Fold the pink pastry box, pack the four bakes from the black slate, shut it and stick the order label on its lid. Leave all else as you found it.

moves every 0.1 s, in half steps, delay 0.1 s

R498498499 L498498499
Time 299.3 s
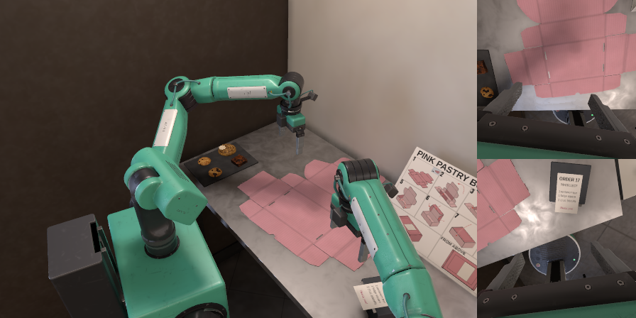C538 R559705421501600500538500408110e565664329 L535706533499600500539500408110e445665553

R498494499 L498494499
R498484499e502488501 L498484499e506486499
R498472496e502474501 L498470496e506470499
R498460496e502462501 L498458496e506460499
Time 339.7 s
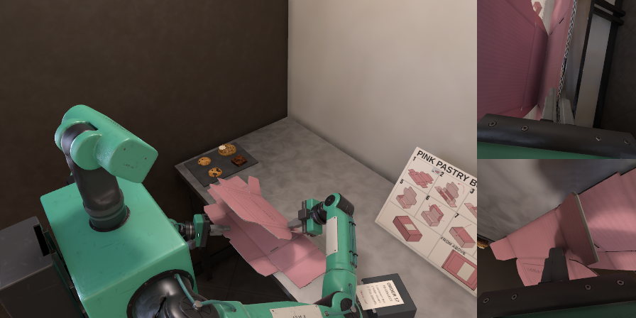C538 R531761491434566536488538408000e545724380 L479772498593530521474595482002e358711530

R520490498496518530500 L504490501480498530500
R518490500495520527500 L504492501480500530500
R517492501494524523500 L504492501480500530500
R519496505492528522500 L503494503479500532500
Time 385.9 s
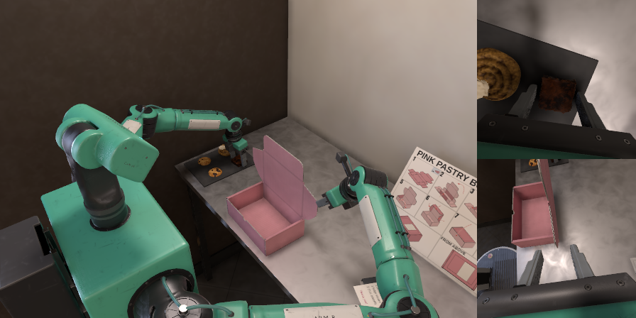C538 R554717473465577553583500555045e567682350 L488771597509599508565500424064e407685546

hold
L500496497500500500497
hold
L498496499500500500497
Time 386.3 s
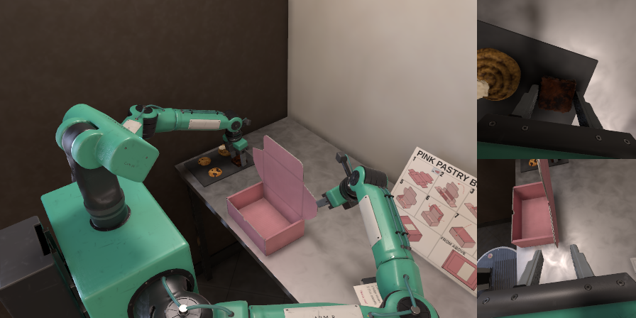C538 R554717473465577553583500555045e567682350 L488771597509599508565500424058e407685546

hold
L498498496501500498497
hold
L500498497502500501497
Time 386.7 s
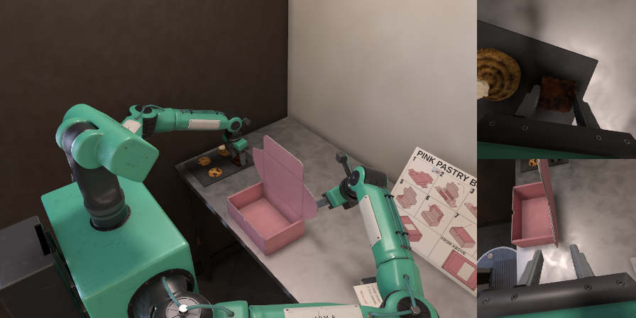C538 R554717473465577553583500555045e567682350 L488771597510599508565500424052e407685546

hold
L500496497500500500497
R500498497
hold
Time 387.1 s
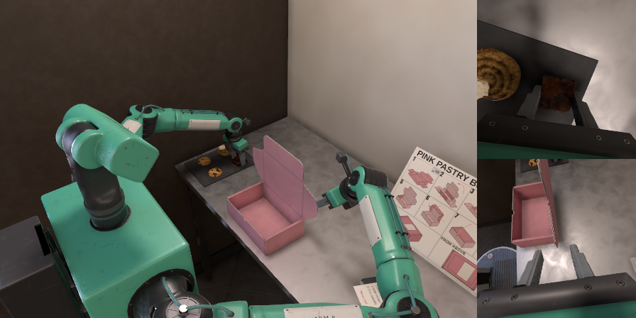C538 R555717473465577553583500555045e567682350 L488771597509599508565500424049e407685546

L500488497500500500497
L500472497
L500452497e500474503
L500432497e495466503
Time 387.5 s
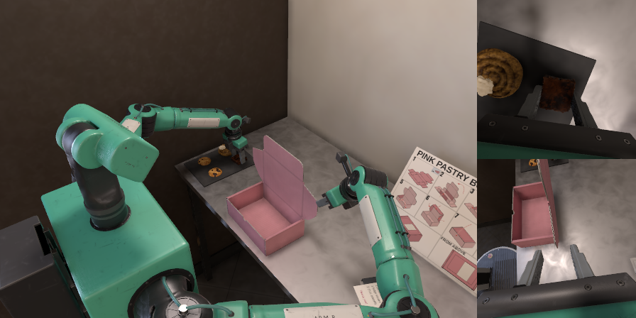C538 R555717473465577553583500555045e567682350 L488768597509599508565500424047e406684547

L500430497
L498448496
L500470497
hold
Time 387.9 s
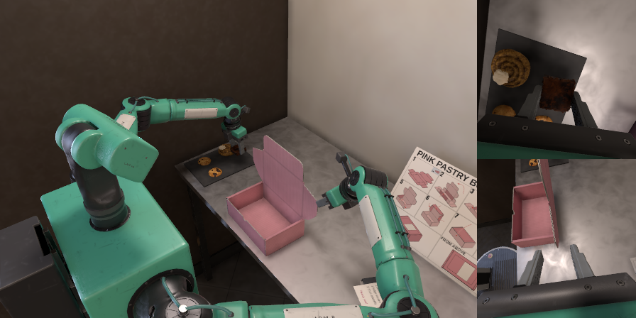C538 R554717473465577554583500555045e567682350 L488755597509599508565500424047e403677547

hold
hold
hold
L495492478
L492486457501502498500
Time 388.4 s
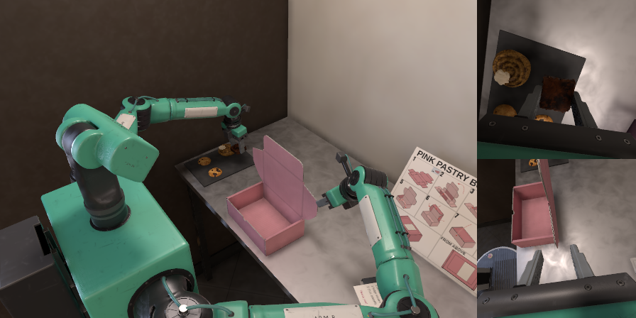C538 R554717473465577553583500555045e567682350 L488755597509599508565500424047e404677547

L487480432501504498500
L482476409501506498500
L479474397501506498500
L481474395501506498500
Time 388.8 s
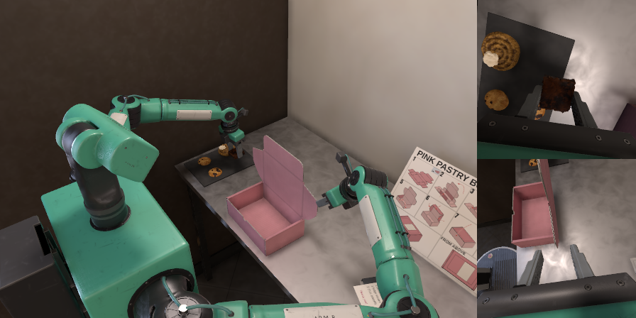C538 R554717473465577553583500555045e567682350 L486752583510599509563500422047e394675548

L482474397501506498500e461486496
L484474395501506498500e471486497
L492476391501506498500e488492498
L502482392500506500500e502494501
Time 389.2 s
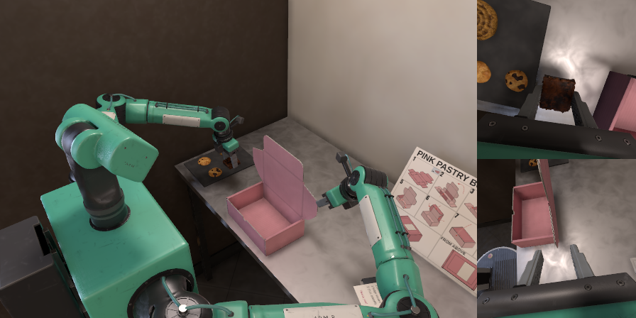C538 R554717473465577553583500555045e567682350 L481746558512599510559501419047e383672546

L519486393498504499500
L532492396498504499500
L542494400
L548496402500502500500
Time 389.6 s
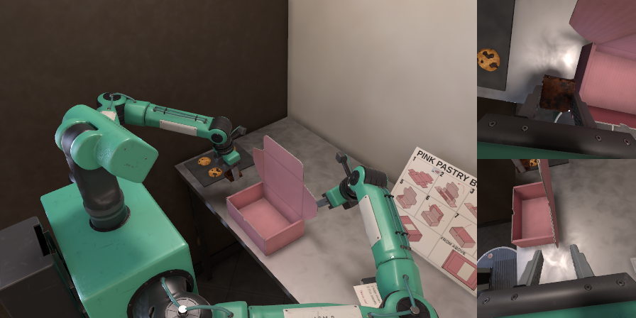C538 R555717473465577553583500555045e567682351 L486744535513599509556500417047e390672547

L551498405501502498500e587500502
L550498406501502498500e587498499
L551496405e593500495
L551498405500502500500
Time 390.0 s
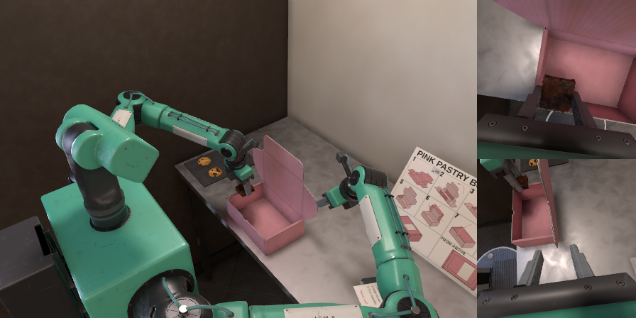C538 R555717473465577553583500555045e567682351 L497744514514599510555501417047e409672547

L551498405501504498500
L549502408
L541524422498502499500
L530548442497502500500e565526479
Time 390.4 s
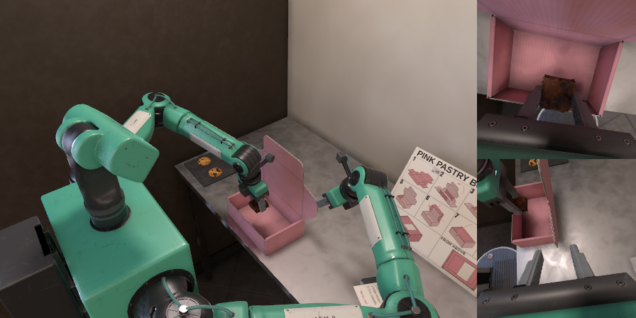C538 R555717473465577553583500555045e567682351 L507744496514599510554501416047e425673544

L516568469497502503500e543532483
L502580488496500505500e524542486
L496580499496500505500e509542492
L497570500e511538491
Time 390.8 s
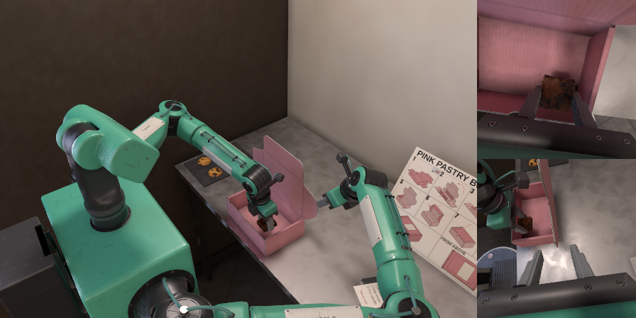C538 R555717473465577554583500555045e567682350 L512761488511599508553501415047e435683540

L498554499
L498538499500500500500
L500518500
hold
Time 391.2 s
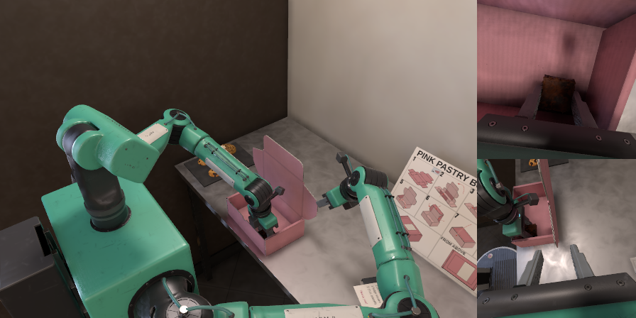C538 R555717473465577554583500555045e567682350 L512772488510599507553501415047e436688539

hold
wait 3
R497498500 L497498500
hold
hold
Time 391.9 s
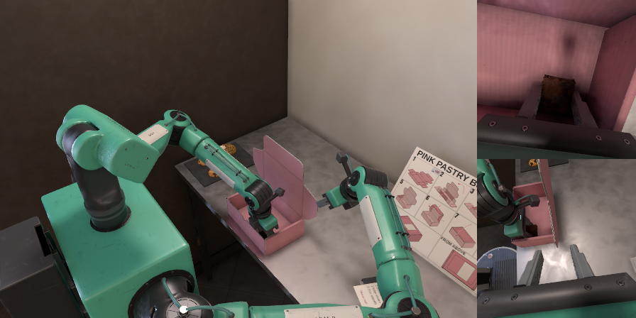C538 R555717473465577554583500555045e567682351 L512772489510599507553500415047e436688539

hold
L498500499500500500512
hold
L498498499
hold
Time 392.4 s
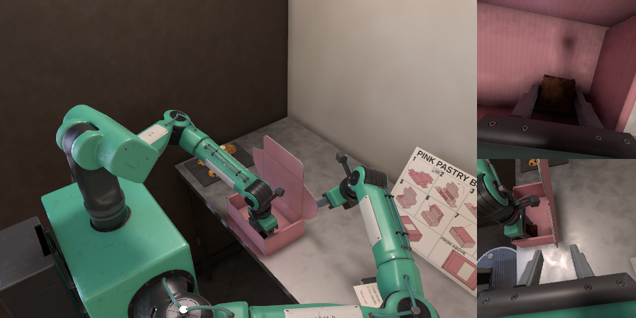C538 R555717473465577554583500555045e567682351 L512773489510599507553500415059e436688539

L498480499
L498452499501500498500
L500424500503500497500
L500406500504500495500e491450511
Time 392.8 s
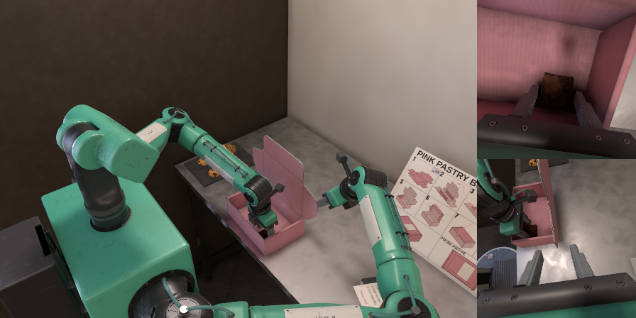C538 R555717473465577554583500555045e567682351 L512763489512599508553501415059e435684540

L492404509e481448513
L482416531503498497500e459458518
L465442557e434468523
L454472576500496500500e422482521
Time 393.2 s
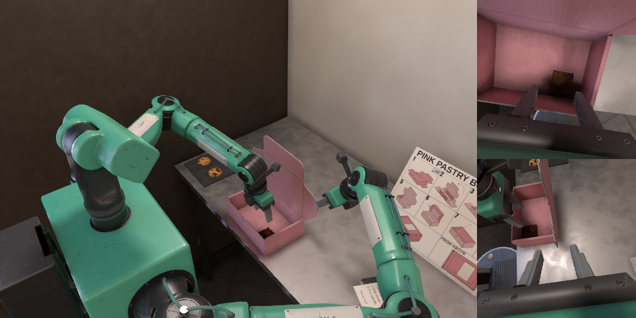C538 R555717473465577554583500555045e567682351 L508746495514599510553501415059e426674544

L450492588499496502500e414492519
L448498590497496503500e412498515
L448498590497496503500e416496510
L448498590499496502500e420494506
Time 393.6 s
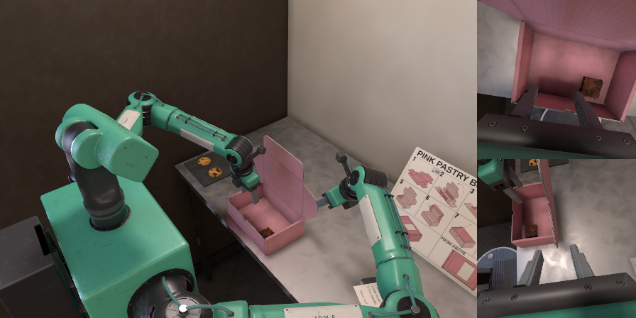C538 R554717473465577554583500555045e567682351 L498745513513599508556500417059e410672547

L448496590499496502500
L448496590500496503500
L450498588500496503500
L454498589500496503500
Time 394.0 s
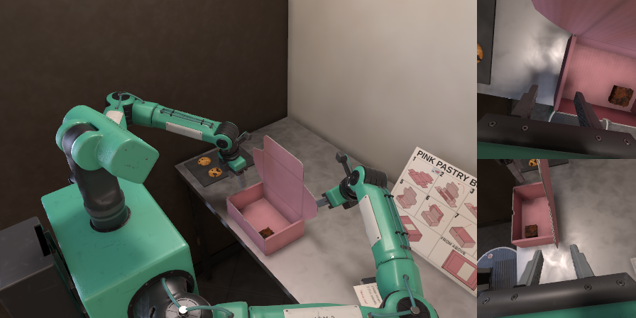C538 R554717473465577554583500555045e567682351 L487744533511599508558500419059e392672548

L460502594497494503500e461494496
L469506596497494503500
L476508597499494504500
L483512598499492504500
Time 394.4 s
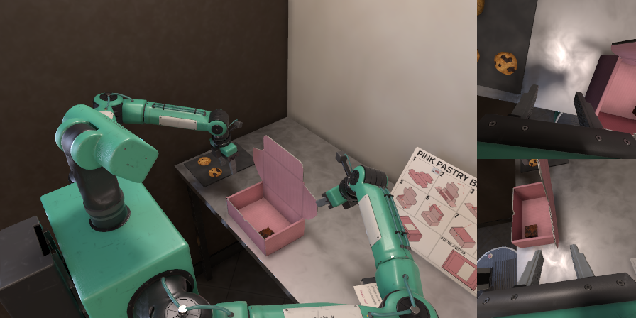C538 R554717473465577554583500555045e567682351 L479746558508599506562500421059e382672546

L490514599497492503500
L493514599497492503500
L493514599499492504500
L492514597500494503500e543506505
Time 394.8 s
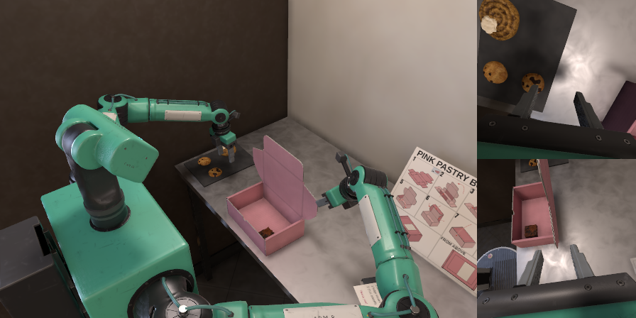C538 R554717473465577553583500555045e567682351 L477750581505600504567499425059e387674547

L492514597499494502500e553506505
L493514599499492504500
L493514599499492504500
L494514597499492504500
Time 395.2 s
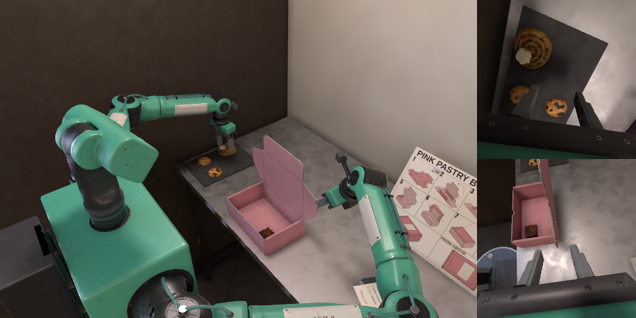C538 R554717473465577553583500555045e567682351 L475753603503600502570500429059e399676548

L495512584500494503500
L498508558499496502500
L497502531
L498498509502498501500
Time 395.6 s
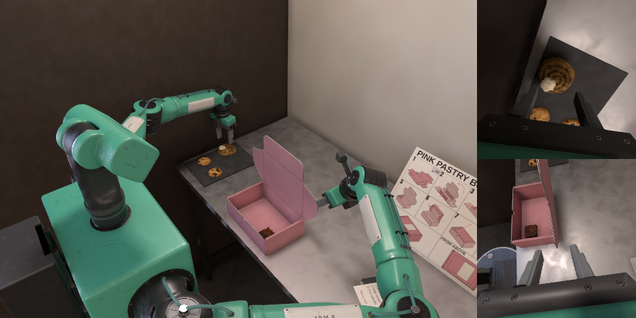C538 R555717473465577553583500555045e567682351 L474756618501600500573499431059e414681546

hold
hold
hold
hold
L501496496
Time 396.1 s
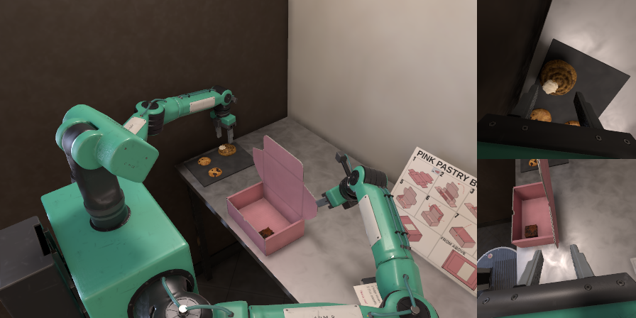C538 R554717473465577553583500555045e567682351 L474756618501600501573500432059e415681546

L501496493
L501496493
hold
hold
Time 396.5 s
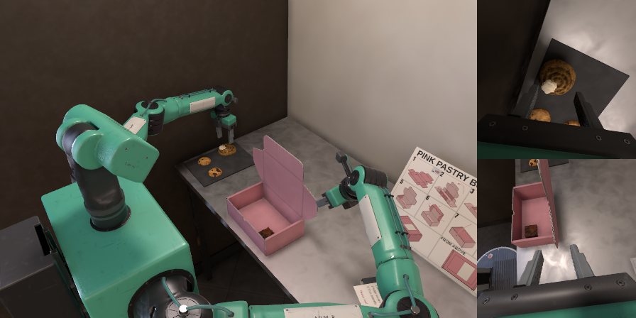C538 R554717473465577553583500555045e567682351 L474756617501600501573500432059e414681546

L498496496501500498538
hold
L498496496500500500500
hold
hold
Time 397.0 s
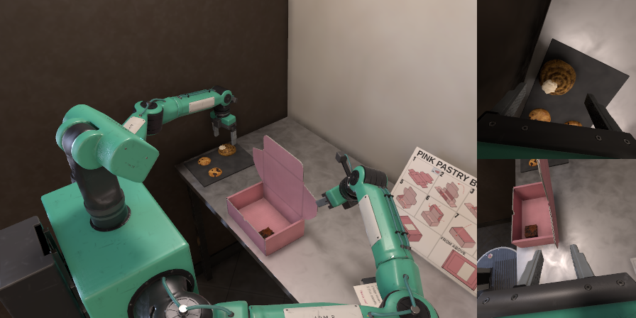C538 R554717473465577553583500555045e567682351 L474756617501600502573500432097e414681546

hold
L498502496
L500514497
L500530497
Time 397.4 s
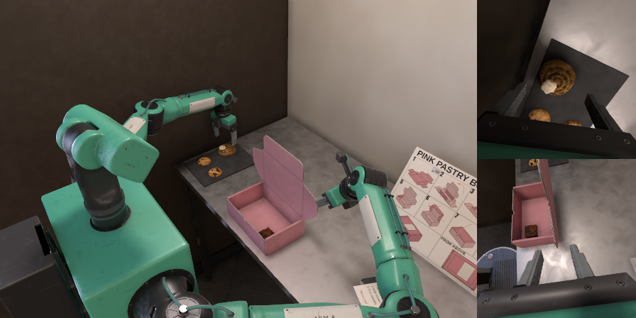C538 R554717473465577553583500555045e567682351 L474757617501600501573500432097e415682546

L500544497
L500548497
L501548496
L498540496
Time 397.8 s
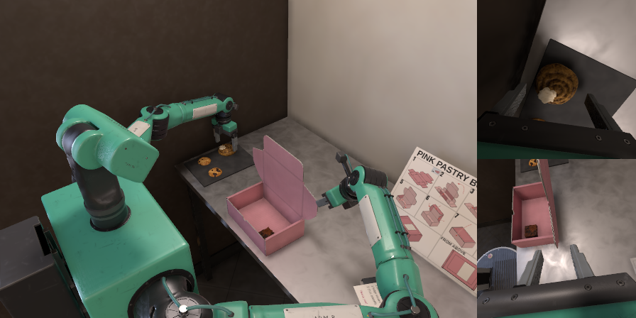C538 R554717473465577553583500555045e567682351 L474766618501600501573500432097e418687545

L498530496
L497520495
hold
hold
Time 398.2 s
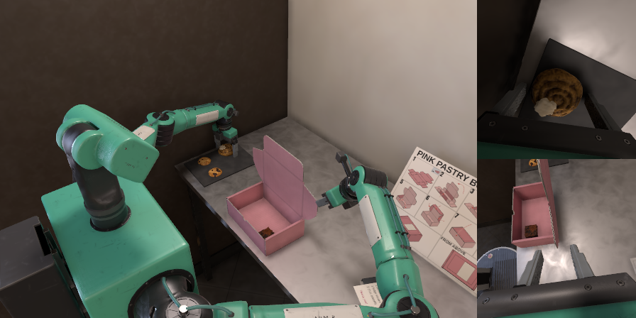C538 R554716473465577554583500555045e567682351 L474772618502600501573500432097e422691543

hold
L499506494502500501474
hold
L499506494
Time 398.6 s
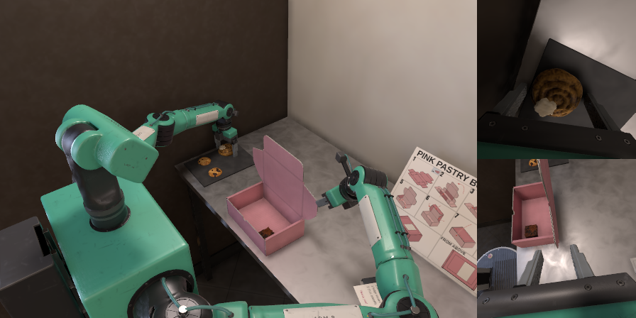C538 R554717473465577554583500555045e567682351 L474772618502600501573499432075e422691543

L499506494500500503497
L499498494
L499482494e502484501
L501456493
